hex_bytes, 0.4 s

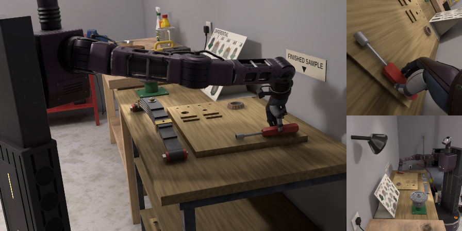R 299 466 1248, 22 95 -22, -20 26 94, 22, tips 19 22 104, 22 58 106, 4 57 107, -8 36 47, -18 35 42. Base. Camera 514, -2 31 95, 100 7 0

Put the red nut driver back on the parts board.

8028018068008008008CB7FF6E382480B8D68068048DA8118007F38147FE7F9814800800800
